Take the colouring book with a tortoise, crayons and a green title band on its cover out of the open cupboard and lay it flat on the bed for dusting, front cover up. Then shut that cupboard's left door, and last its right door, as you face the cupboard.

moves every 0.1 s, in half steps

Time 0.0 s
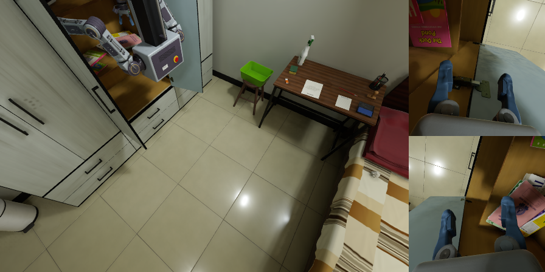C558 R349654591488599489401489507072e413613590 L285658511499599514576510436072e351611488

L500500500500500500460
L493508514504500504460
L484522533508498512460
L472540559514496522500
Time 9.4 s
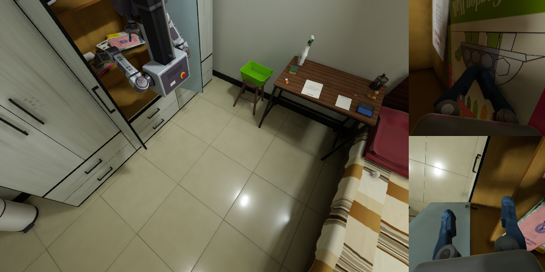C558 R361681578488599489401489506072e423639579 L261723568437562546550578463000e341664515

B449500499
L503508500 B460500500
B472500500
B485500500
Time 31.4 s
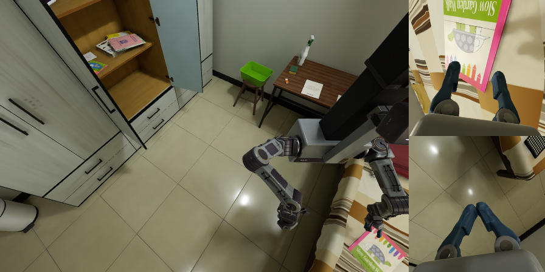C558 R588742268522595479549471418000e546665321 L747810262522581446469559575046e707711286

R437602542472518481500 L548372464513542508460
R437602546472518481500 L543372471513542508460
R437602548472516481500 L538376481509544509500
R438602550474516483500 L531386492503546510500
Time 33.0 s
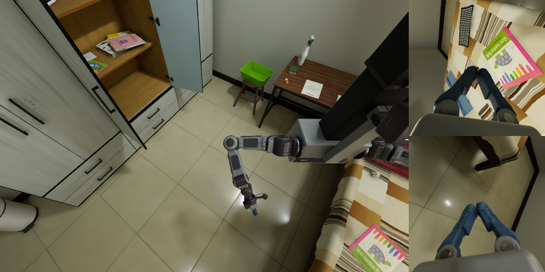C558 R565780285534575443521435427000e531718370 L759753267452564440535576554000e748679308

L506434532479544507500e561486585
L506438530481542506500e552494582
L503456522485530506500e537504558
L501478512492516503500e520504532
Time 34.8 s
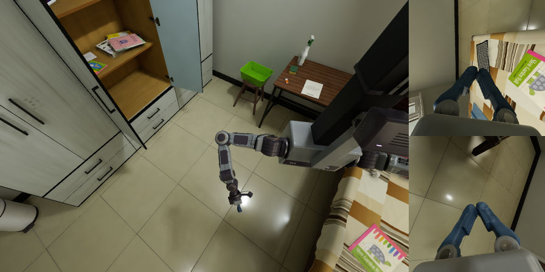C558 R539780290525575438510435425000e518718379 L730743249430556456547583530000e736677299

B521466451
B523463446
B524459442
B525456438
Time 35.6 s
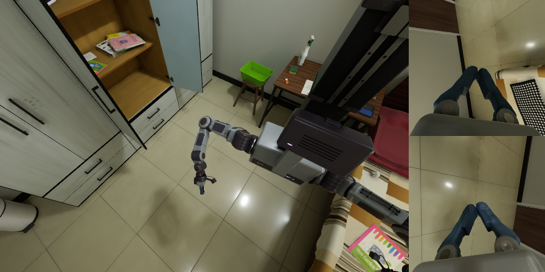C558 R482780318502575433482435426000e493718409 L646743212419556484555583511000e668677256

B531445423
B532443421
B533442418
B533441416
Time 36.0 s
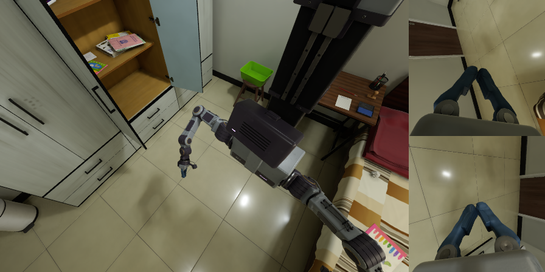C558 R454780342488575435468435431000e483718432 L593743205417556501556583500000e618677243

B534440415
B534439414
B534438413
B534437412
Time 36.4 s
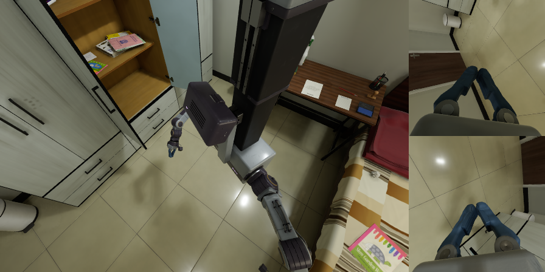C558 R428780380472575440451435442000e479718459 L527743212420556522554583486000e561677242

B535437412
B535438412
B534438413
B534439413
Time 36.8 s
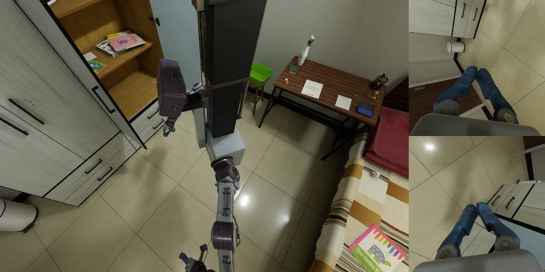C558 R411780430455575451437435459000e482718488 L457743240430556544548583470000e504677257

B534439414
B534440416
B533442418
B532443419
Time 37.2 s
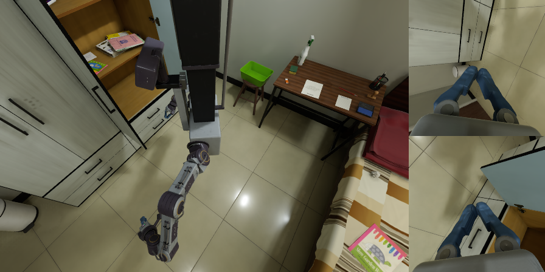C558 R408780475444575463428435476000e492718513 L405743280443556560539583459000e456677284

B531445421
B530446424
B529449428
B529451431
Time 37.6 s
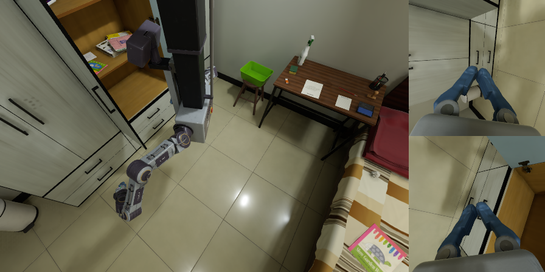C558 R416780515438575477425435493000e506718533 L369743326458556572528583452000e419677318

B528453434
B526456437
B524459440
B522462445
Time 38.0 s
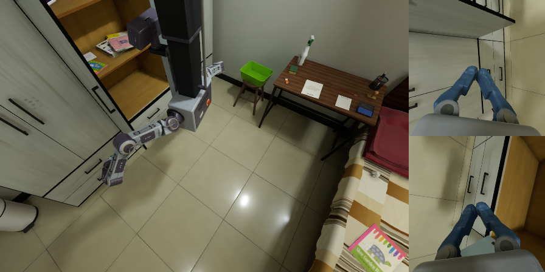C558 R429780547434575489425435507000e521718547 L347743370473556578519583447000e394677353

B521464449
B520468454
B518471458
B516474463
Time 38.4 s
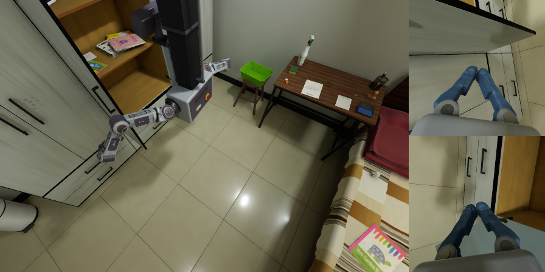C558 R443780568433575499426435518000e534718555 L336743404484556581511583445000e381677381

B514478468
B512482473
B509485478
B507488483
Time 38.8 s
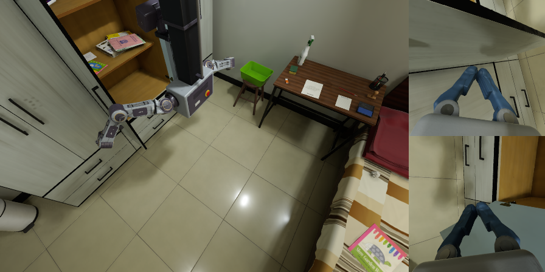C558 R452780579434575504428435524000e542718559 L332743426491556582506583444000e375677399

B505492488
B503496493
hold
hold
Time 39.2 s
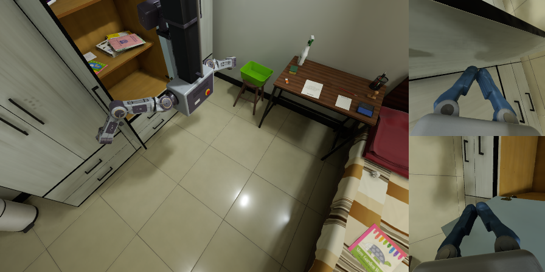C558 R455780582434575506429435526000e544718560 L332743431493556582505583444000e373677404

hold
hold
hold
R524500511503494500500 L506502516501496501500
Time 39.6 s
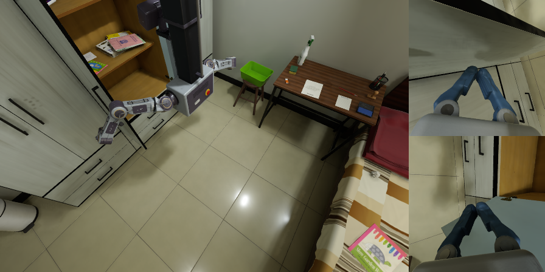C558 R455780582434575506429435526000e544718560 L332743431493556582505583444000e373677403

R550500525507486502500 L516506532501490501500e503468521
R583500543510478502500 L530508557503486503500e509450530
R604500554514472503500 L542510573501484504500e516440532
R616500559515468502500 L557506589499488501500e517438542
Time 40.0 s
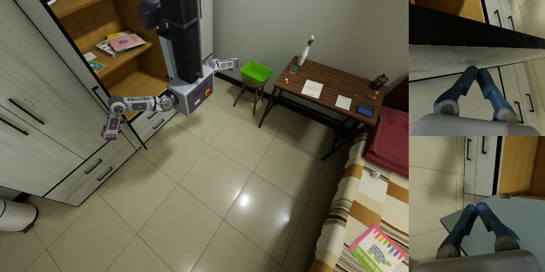C558 R466780588432574502427433514000e548717555 L335744439486555582508584446000e374671408

R619500562517466504500 L568502601497492497500e515442554
R620498566517466504500 L570502615497496494500
R620496566517466504500 L566500619497498494500
R618498563517466504500 L558500620497498494500
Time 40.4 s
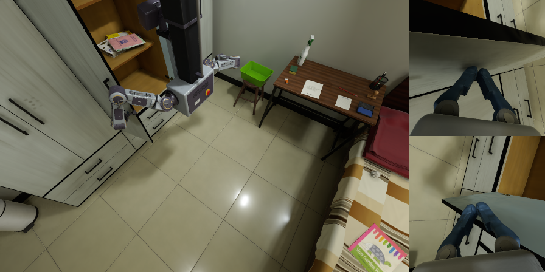C558 R487780598431572496428431493000e550712555 L346745457483556581511583445000e376662418

R613496564517466504500 L551500621496498496500
R593492572518464502500 L543500626497498494500
R563484578521460502500 L533500630497498494500
R513476580521458502500 L521500633497496494500
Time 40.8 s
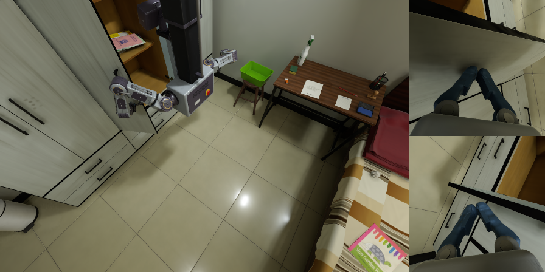C558 R503779610431571489433431472000e543705565 L354745478483559579514581443000e377658431

R468468581521458502500 L513498632497496494500
R427464578520460504500 L503498633497496494500
R403462572518464502500 L494496636497496494500
R391462567517466504500 L484496634499496496500
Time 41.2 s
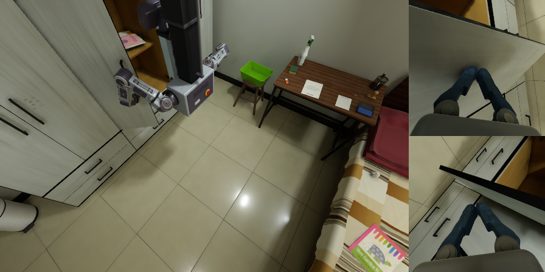C558 R497774621432571482443434452000e527702578 L355745497483561578518579442000e380657447

R388460564517468504500 L476496633499496496500
R399466555515472502500 L466498632499496496500e518524579
R416472544513478502500 L458496628499494496500
R446482527508486500500 L451496621499494496500
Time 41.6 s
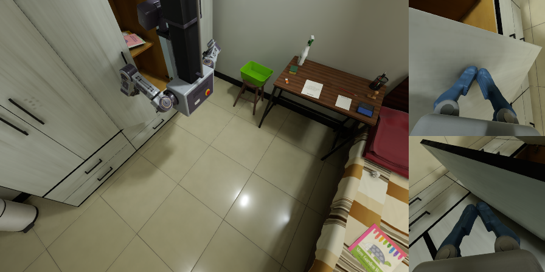C558 R478767632435572476455438436000e510703584 L350746522484563576521578441000e383661460

L447496611499494496500
L445496597
R499500501 L445496585499496496500
L444496575
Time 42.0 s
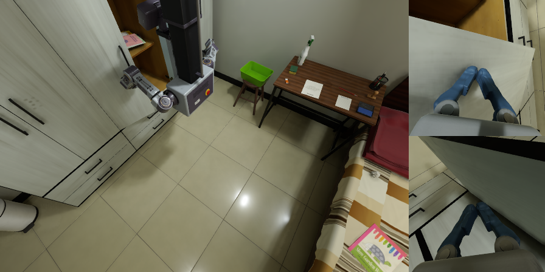C558 R475766634436573475457440433000e506704585 L341746539484564575524576440000e382669467

L446496566499496499500
L452496555499496499500
L460496542
L473498524
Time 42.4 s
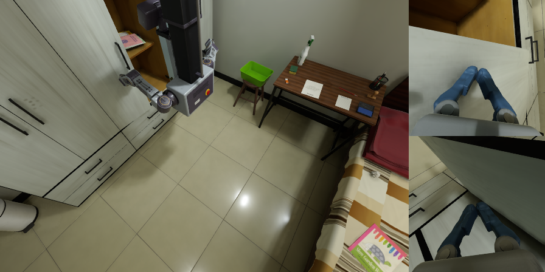C558 R475766634436573475457440433000e506704585 L334745548484565574526575440000e379679471

L484498512
hold
hold
L497500500500498500500
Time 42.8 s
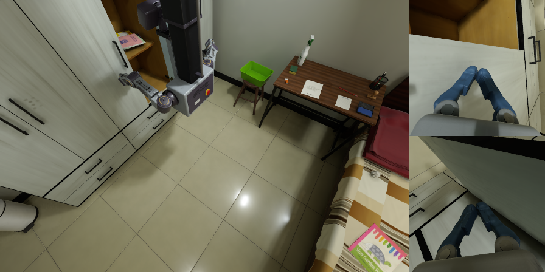C558 R475766634436573475457439433000e506704585 L332745551483565574527575440000e379682471

hold
hold
hold
R489500485 L511500479500496500540
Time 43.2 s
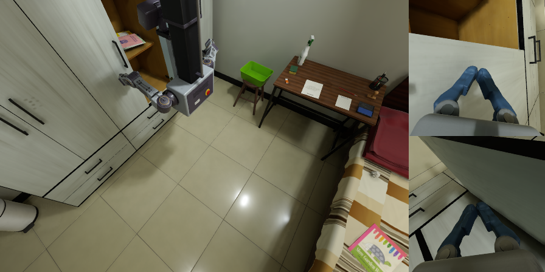C558 R475766634436573475457439433000e506704585 L332745551483565574527575440000e379682471

R477500469499500501500 L525500456497492500540
R464500449 L540500428496486498540
R455500433 L549502409493482498540e538410482
R450500413 L554502399492478497540
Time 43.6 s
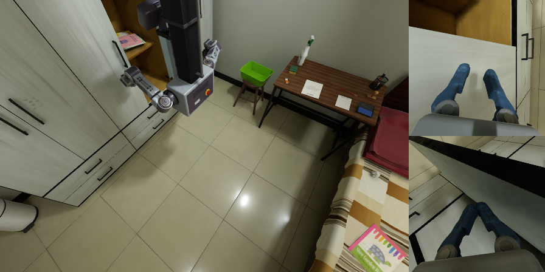C558 R469766625436572475457439434000e513699583 L338745539477567571532574441027e382670469

R446500397501498501500 L554502396492478497540
R441498383503500503500 L551502407492480497540
R435496375503502506500 L539502418492484497500
R429494378503502506500 L526500449
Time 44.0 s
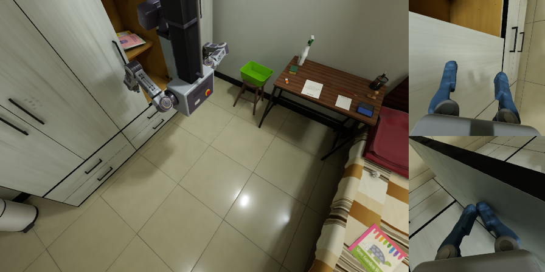C558 R459766606435572477457440433000e528700577 L346745524471570565540571442063e389658465

R423494386503502506500
R414496391503502506500
R406498394
R398498401500504506500 L500500500500500500500
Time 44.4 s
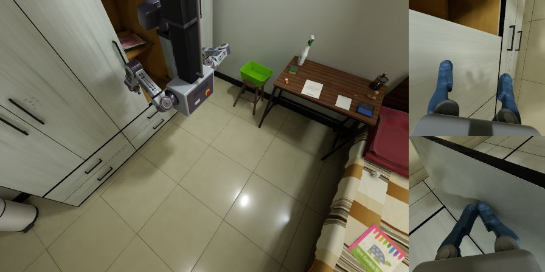C558 R446766591433571479458440432000e531701576 L347745522470571564541570442072e390657464

R394498408501504504500
R387498419503504506500
R382498424503504506500
R377498434e385490537
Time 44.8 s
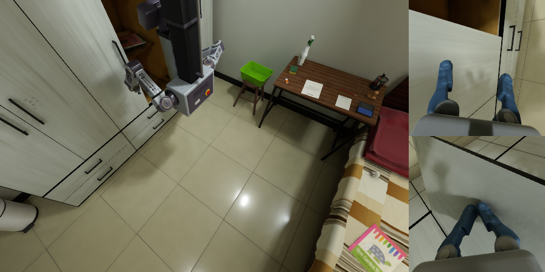C558 R426766575431570482457440432000e519698582 L348746522470570564541570442072e390657464

R371498442501504504500
R366498452503504506500
R364498462
R361498473503504506500
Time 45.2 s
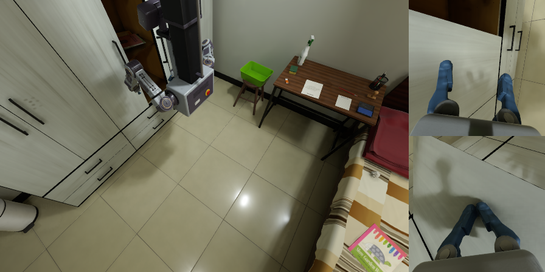C558 R404765567429569484458441432000e497697586 L347745522470570564541570442072e390657464

R361500481503504506500
R360498492
R364498500504504504500 L499500499
R369498508504504504500
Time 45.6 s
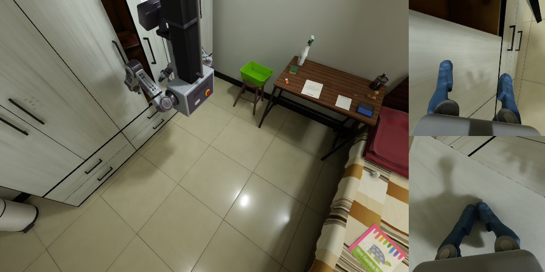C558 R381765566427567486458441431000e475698582 L347745522470570564541570442072e390657464

R379498516504504504500
R392498521503504503500
R403498524503504503500
R411498527503504503500
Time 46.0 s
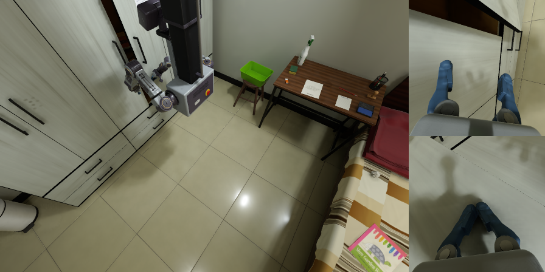C558 R363765570426567489457441431000e459701574 L347746522470570564541570442072e390657464

R418500529503504503500
R429500527
R444500522
R467500514501502501500
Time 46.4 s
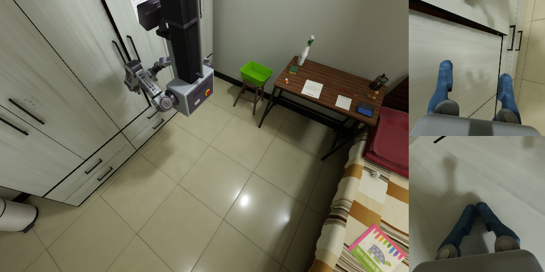C558 R351765574426566490457441431000e448706564 L347745522470570564541570442072e390657464

R487500507501502501540
R517502498501506499540
R546502491501510499540
R577500484502516496540e570466574
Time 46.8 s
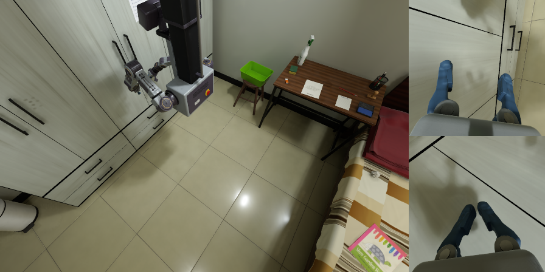C558 R355765574426567494454442432007e449705565 L347745522470570564541570442072e390657464

R600500476500520494540e589470576
R612498471499524493540e592472568
R613500470499524493540e583476555
R600500473499520493540
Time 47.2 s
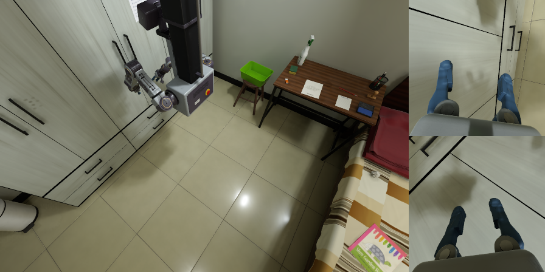C558 R373765569428569504443444439042e464700577 L347746522470570564541570442072e390657464

R583502478500516494534
R553502487
R527502494499506499500
hold
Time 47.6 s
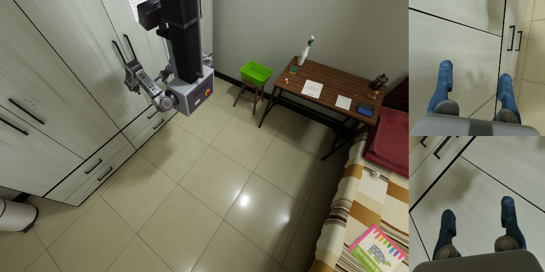C558 R382765567429570508439445443072e471698580 L347746522470570564541570442072e390657464

hold
hold
hold
hold
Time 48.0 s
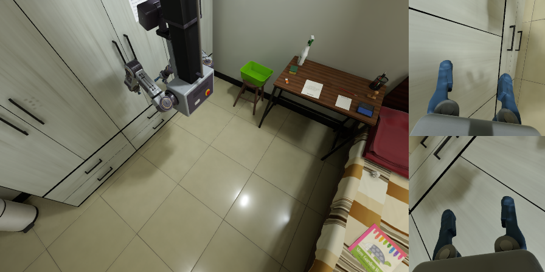C558 R382765567429570508439445443072e471698581 L347745522470570564541570442072e390657464

hold
hold
hold
hold
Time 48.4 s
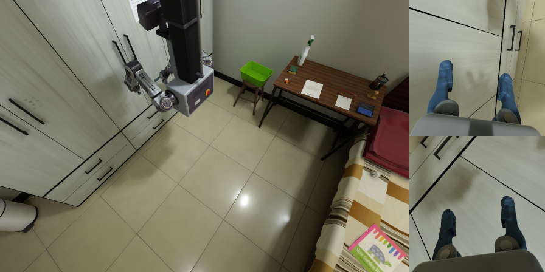C558 R382765567429570508439445443072e471698581 L347745522470570564541570442072e390657464

done
